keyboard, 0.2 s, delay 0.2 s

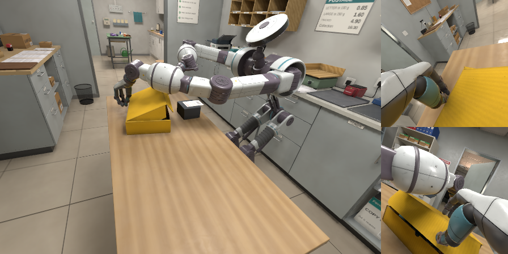R -136 369 1039, -32 86 -41, -75 -49 -44, 54, tips 22 20 153, 30 94 154, 5 95 154. L -366 464 1004, 0 100 0, 92 0 -38, 0, tips 20 -52 152, 30 -65 155, 6 -65 154. Base. Camera 525, 4 52 86, 100 -7 0

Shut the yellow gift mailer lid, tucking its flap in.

R> a1 f2 w1 k2 j4 x25 thumb 1 16 -4 index 0 -12 -2 middle 0 -6 -1
